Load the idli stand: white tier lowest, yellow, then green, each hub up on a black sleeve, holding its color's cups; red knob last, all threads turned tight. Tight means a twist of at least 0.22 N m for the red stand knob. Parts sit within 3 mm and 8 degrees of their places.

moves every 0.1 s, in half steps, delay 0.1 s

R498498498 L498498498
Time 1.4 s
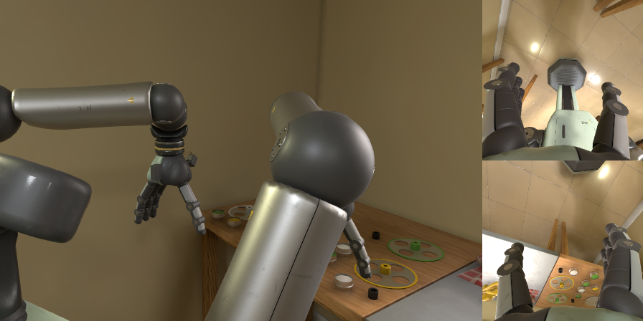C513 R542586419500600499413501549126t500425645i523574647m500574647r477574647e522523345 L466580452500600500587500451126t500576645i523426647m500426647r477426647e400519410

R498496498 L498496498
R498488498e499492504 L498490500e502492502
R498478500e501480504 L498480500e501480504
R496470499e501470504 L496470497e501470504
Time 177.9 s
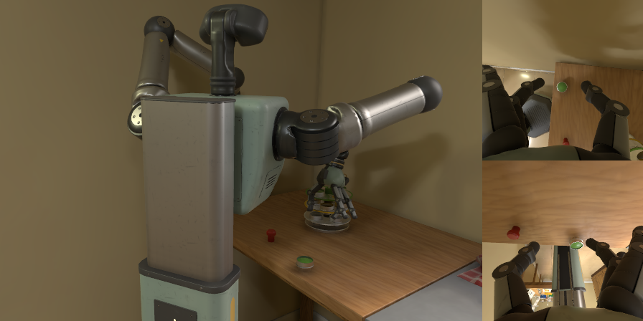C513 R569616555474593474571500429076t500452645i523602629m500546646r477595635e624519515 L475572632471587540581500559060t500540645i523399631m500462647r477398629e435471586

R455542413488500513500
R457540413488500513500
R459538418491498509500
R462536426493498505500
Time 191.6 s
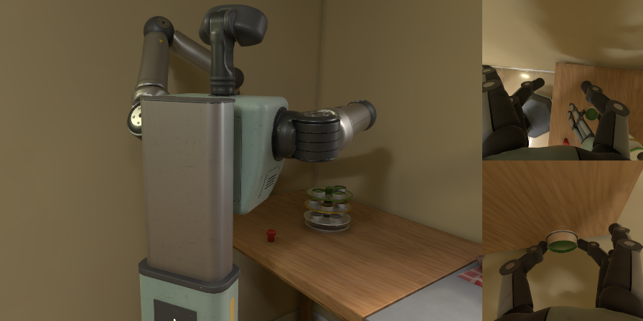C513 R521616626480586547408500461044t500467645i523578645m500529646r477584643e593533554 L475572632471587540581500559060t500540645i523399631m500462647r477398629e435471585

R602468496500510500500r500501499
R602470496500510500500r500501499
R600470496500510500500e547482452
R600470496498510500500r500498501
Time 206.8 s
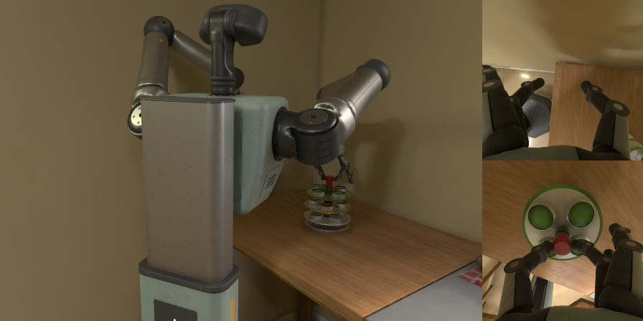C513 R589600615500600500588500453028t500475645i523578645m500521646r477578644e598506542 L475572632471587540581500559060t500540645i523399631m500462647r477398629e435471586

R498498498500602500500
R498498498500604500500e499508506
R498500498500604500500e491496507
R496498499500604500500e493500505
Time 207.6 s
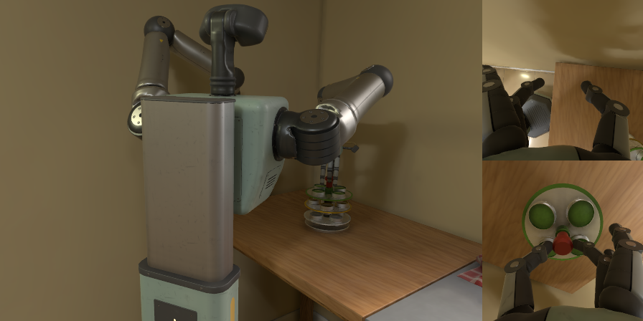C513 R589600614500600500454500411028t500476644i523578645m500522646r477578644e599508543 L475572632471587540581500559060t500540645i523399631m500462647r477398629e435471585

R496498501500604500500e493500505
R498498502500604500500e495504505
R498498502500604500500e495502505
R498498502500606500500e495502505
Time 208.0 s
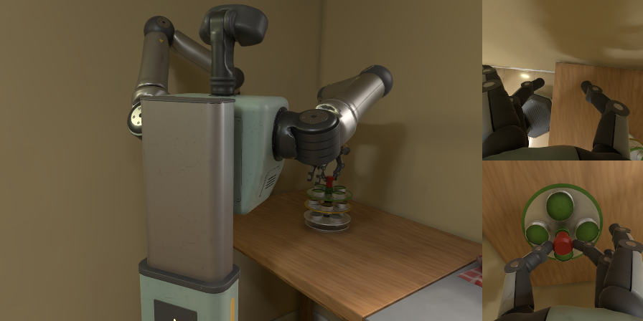C513 R588600614500600499405500470028t500476644i523578645m500522646r477578644e599508543 L475572632471587540581500559060t500540645i523399631m500462647r477398629e435471586

R498498502500606500500e495504505
R499498504500604500500e495502503
R499498504500604498500e495504505
R500498502500602498500e493500505
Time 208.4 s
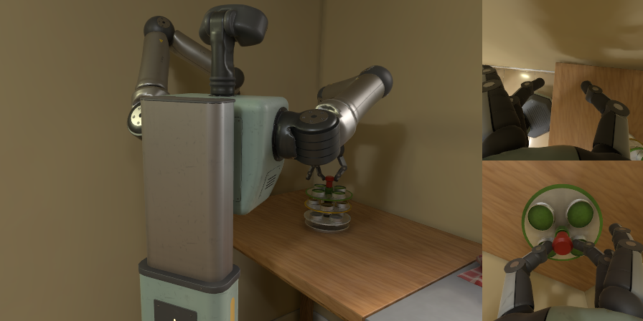C513 R588600614500600499411500546028t500476644i523578645m500522646r477578644e599509543 L475571632471587540581500559060t500540645i523399631m500462647r477398629e435471586

R502498502500604500500e495500503
R502498502500606500500e495500503
R502498502500604500500e497506506
R504498501500604498500e498502502
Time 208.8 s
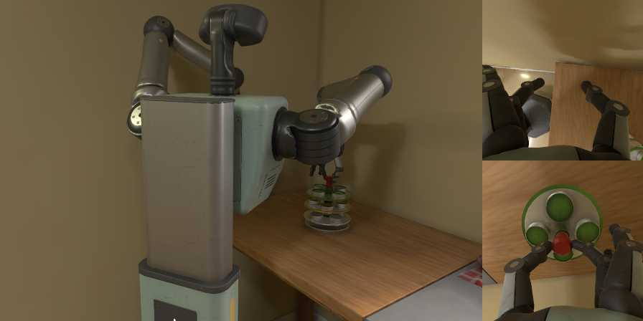C513 R588600615500600499470501595028t500475644i523578645m500521646r477578644e599509543 L475572632471587540581500559060t500540645i523399631m500462647r477398629e435471586

R504500501500602498500e496498501
R502498500500604500500e495502505
R502498498500596500500
R502500498500562500500
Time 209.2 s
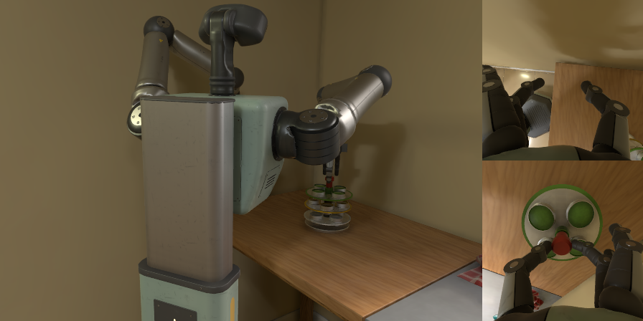C513 R588600615500600499537501593028t500474645i523578645m500521645r477578644e598508543 L475572632471587540581500559060t500540645i523399631m500462647r477398629e435471586

R502498498
hold
hold
Rt500505499m500494499
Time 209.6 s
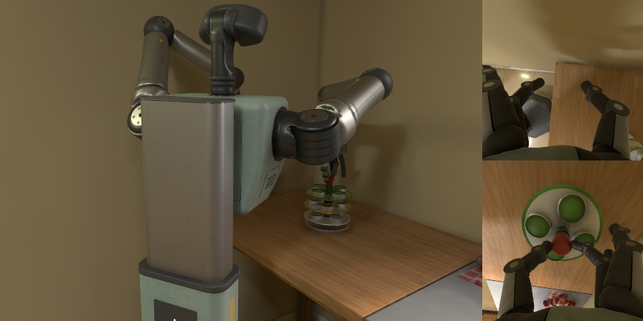C513 R588600615500600499561501579028t500474645i523578645m500520645r477578644e599510543 L475572632471587540581500559060t500540645i523399631m500462647r477398629e435471586

R502498498502500498500t500499500m500499500
Rm500501500
R500498498500494498500
R500500498500466500500t500500499m500501500
R498500498500436500500m500502500e490486503
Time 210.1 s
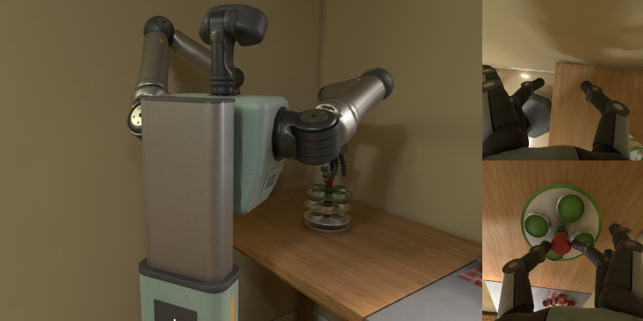C513 R588600615501600500557500582032t500472645i523578645m500522646r477578644e599510543 L475572632471587540581500559060t500540645i523399631m500462647r477398629e435471586

R501498496500414500500t500496500i500502499m500505500r500502499
R499498496500400500500t500494500i500512494m500507500r500512494
R498498498500394500500i500514492m500506501r500517491e482478502
R496498497500392500500t500498501i500514492m500504501e483484504
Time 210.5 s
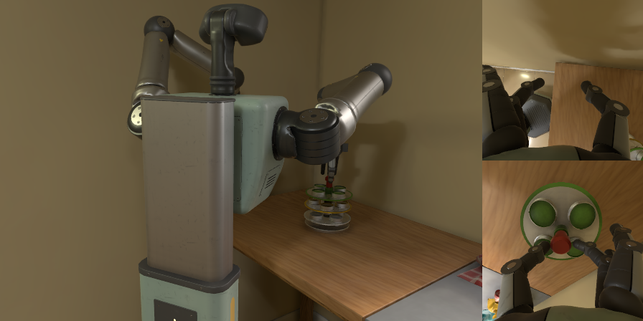C513 R588600615500600500494500600041t500468644i523585642m500527646r477585641e597505543 L475572632471587540581500559060t500540645i523399631m500462647r477398629e435471586

R496498497500392498500i500513491m500503501r500511492
R499500496500392500500t500501500i500511492r500506495e497502504
R499498496500392500500m500501500
R501498496500394500500r500504497e497504504
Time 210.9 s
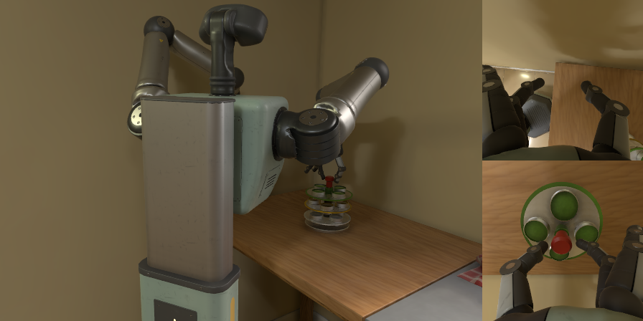C513 R588600615501600500430500572045t500467645i523599633m500530647r477597634e596503543 L475572632471587540581500559060t500540645i523399631m500462647r477398629e435471586

R499498496500394500500e499508504
R498498498500394500500i500501499r500504496e500506502
R500498498500392500500r500503497e497504504
R501498496500392498500e499506504
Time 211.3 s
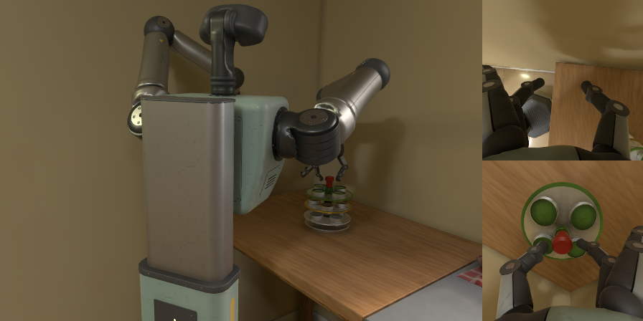C513 R588600615500600500401500490045t500468645i523601630m500530647r477601631e596503542 L475572632471587540581500559060t500540645i523399631m500462647r477398629e435471586

R499500496500392498500i500502498
R500500498500392500500e497504504
R500498498500394500500e499508504
R501498496500392500500
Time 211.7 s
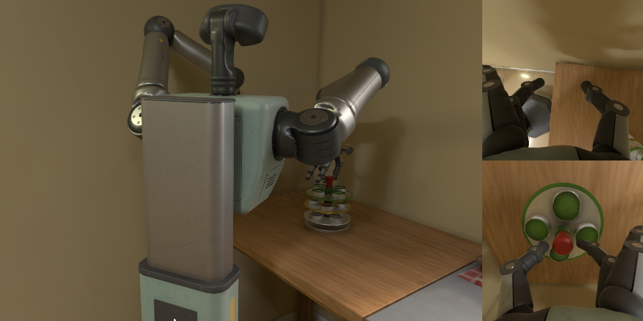C513 R588600614501600500431500427045t500468645i523601631m500530647r477602629e596503542 L475572632471587540581500559060t500540645i523399631m500462647r477398629e435471586

R501498496500392500500e497502504
R498496498500394500500e499506504
R500500498500392500500e500506502
R500500498500392500500e497504504
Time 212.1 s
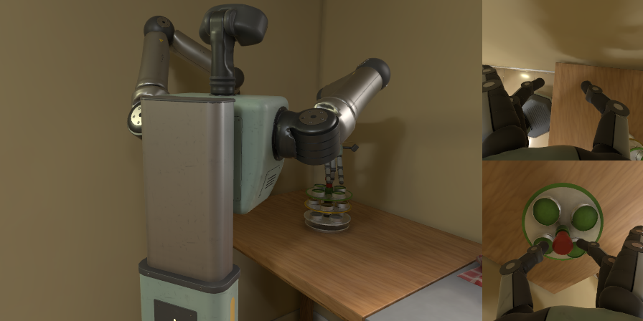C513 R588600614500600500505500400045t500468645i523601631m500530647r477602629e596503542 L475572632471587540581500559060t500540645i523399631m500462647r477398629e435471586

R500498498500392500500e497504504
R500498498502392500500e497504504
R500498498502394500500e497504504
R498498498500394498500e495502505
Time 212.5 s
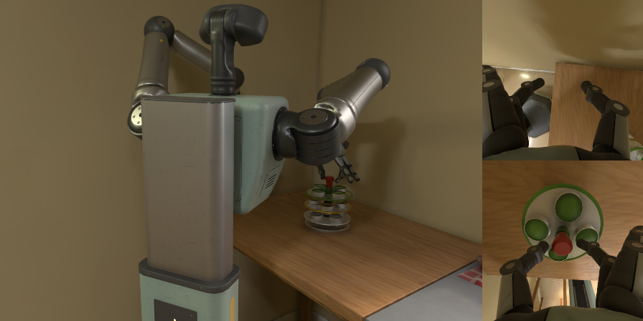C513 R589600615500600500576500435045t500468645i523601631m500530647r477602629e596503542 L475572632471587540581500559060t500540645i523399631m500462647r477398629e435471586

R498498498500392498500
R498498498500400500500
R500496498500438500500
R500498498
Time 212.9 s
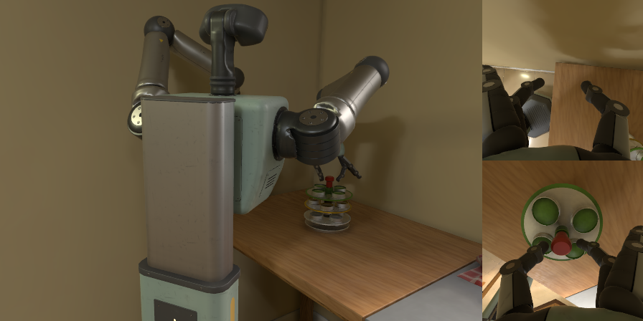C513 R589600615500600500600500508045t500468645i523601631m500530647r477602629e595501542 L475572632471587540581500559060t500540645i523399631m500462647r477398629e435471586

hold
hold
R498498498500500502500t500501500i500502498m500498500
Rt500505500m500494500
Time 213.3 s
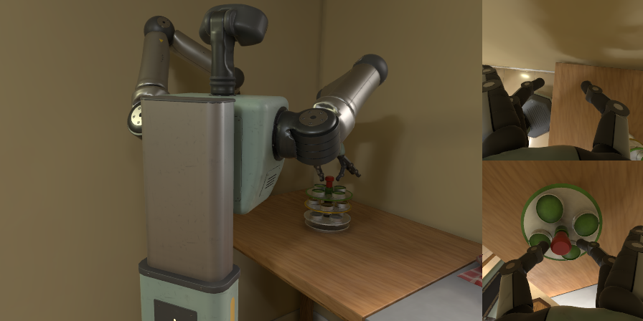C513 R589600615500600500599500517045t500468645i523601631m500530647r477602629e594501542 L475572632471587540581500559060t500540645i523399631m500462647r477398629e435471586

Rt500508500m500495500
R499500496t500510500i500502498m500495500
Rt500505500m500495500
R500498498500506500500t500499500m500495500
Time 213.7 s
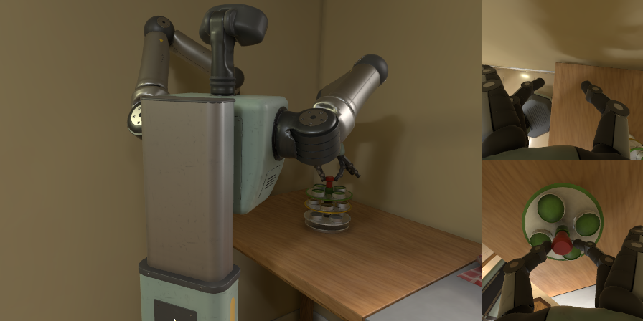C513 R588600614500600500598500517031t500475645i523600631m500524647r477602629e595501542 L475572632471587540581500559060t500540645i523399631m500462647r477398629e435471586

R500498498500532500500t500502499i500502498m500496499r500500501
R500500498500562500500t500507498i500499500m500491497r500495504
R501500496500584500500t500511497i500496503m500487495r500494505
R499498496500600500500i500494505r500491507
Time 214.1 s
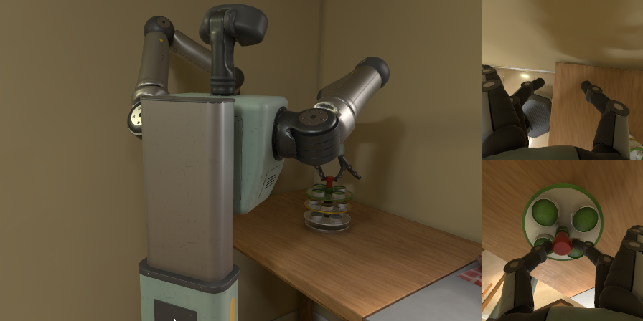C513 R589600615500600500597500477029t500475645i523596635m500522646r477597634e597504542 L475572632471587540581500559060t500540645i523399631m500462647r477398629e435471586

R499498496498606500500t500511497i500495504m500487496r500495504
R499498496498606500500i500497502r500497502
R498498498500606500500i500497502r500499501e503518506
R497498495500608500500e499506504
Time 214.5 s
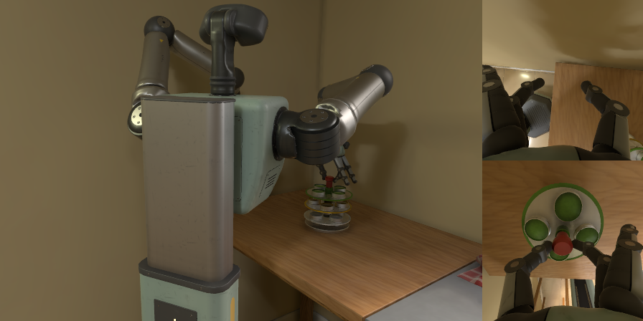C513 R588600614500600500559500420029t500476645i523591639m500522646r477590639e599508543 L475572632471587540581500559060t500540645i523399631m500462647r477398629e435471586

R497498495500608500500i500497502m500486495r500498501e495500505
R496498497498608500500e495504505
R496498497498608500500e495506505
R496498497500602500500r500497502e497506506
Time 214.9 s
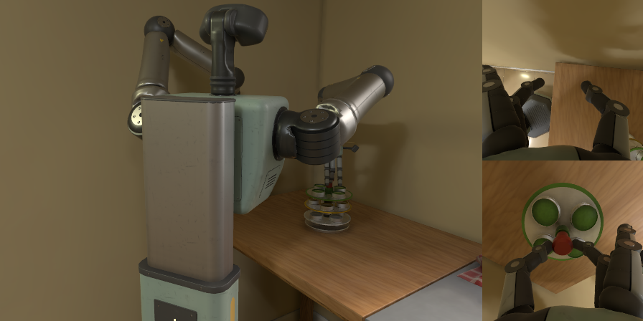C513 R588600614500600500473500404029t500476645i523588641m500522646r477588641e599508543 L475572632471587540581500559060t500540645i523399631m500462647r477398629e435471586

R496498497500576500500
R496498499500550502500e493502507
R498498500500538500500e489492505
R496498499500534500500
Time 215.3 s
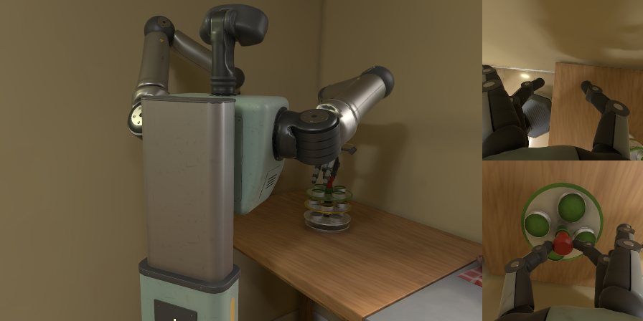C513 R588600614500600500433500426029t500476645i523587641m500522646r477585642e599508542 L475572632471587540581500559060t500540645i523399631m500462647r477398629e435471585

R496498499500536500500r500501499
R498498500500540500500
R498498500500564500500r500500499e493500505
R496498499500590500500r500498501
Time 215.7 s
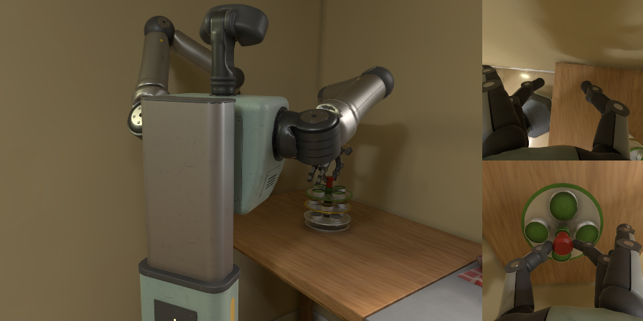C513 R588600614500600500411500454029t500476644i523587641m500522646r477585642e599509543 L475572632471587540581500559060t500540645i523399631m500462647r477398629e435471585

R496498501500604500500r500496502e495504505
R498498502500608502500r500495503e493498507
R498498502500606500500e493500505
R498498502500606500500e493500505
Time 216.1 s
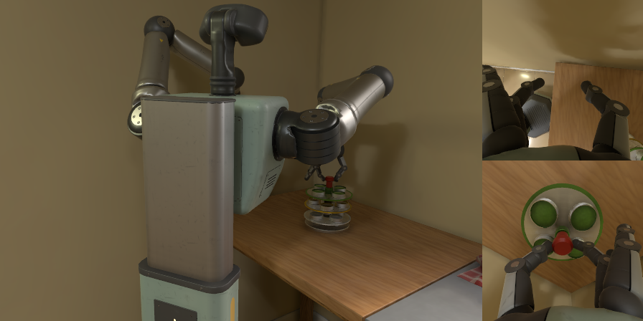C513 R588600614500600500402500521029t500476645i523587641m500522646r477581644e599509543 L475571632471587540581500559060t500540645i523399631m500462647r477398629e435471586

R498498502500608500500
R500498502500608500500e497504506
R500498502500606500500e495500503
R500498502500606500500e495500503
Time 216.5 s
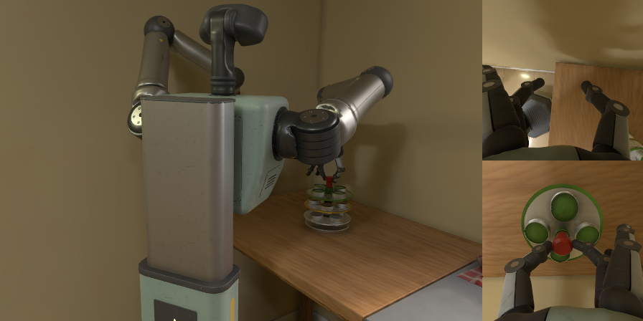C513 R588600614500600499456501590029t500475645i523587641m500522646r477580645e599509543 L475572632471587540581500559060t500540645i523399631m500462647r477398629e436471586

R502498500500608500500e495500503
R502498500500608500500e497504504
R502498500500608500500
R502498500500600500500e500506502
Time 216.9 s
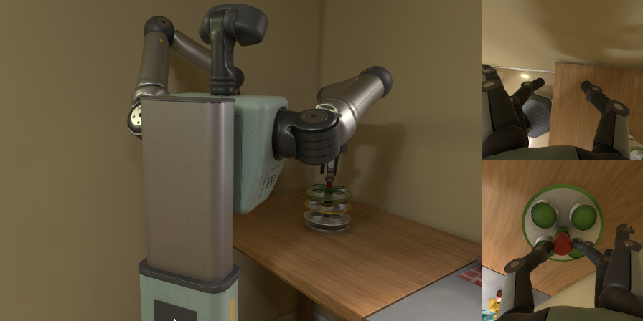C513 R588600614500600499525501597029t500475645i523587641m500522646r477580645e599509543 L475572632471587540581500559060t500540645i523399631m500462647r477398629e436471586

R502498498500564500500
hold
Rt500509498m500489497r500501499
Rt500508498m500491497
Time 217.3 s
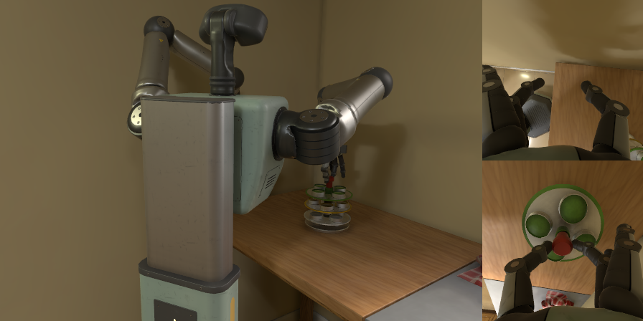C513 R588600615499600499559501581029t500475645i523587641m500522646r477580645e599510543 L475572632471587540581500559060t500540645i523399631m500462647r477398629e435471586

Rt500506498m500492498
R500498498502500498500t500502499m500497499r500500501
Rt500500499m500501500r500499501
Rt500499500
R500498498502496500500m500501500
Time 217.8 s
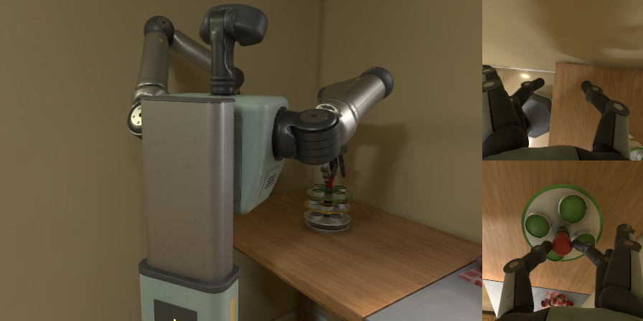C513 R588600615500600500559500581032t500473645i523587641m500523646r477580645e600509543 L475572632471587540581500559060t500540645i523399631m500462647r477398629e435471586

R500498498500470500500m500501500
R500498498500438498500t500498500m500503500e485486506
R498500498500414498500t500494500i500505497m500506500r500508495
R499500496500400498500t500493500i500508494m500506500r500515490
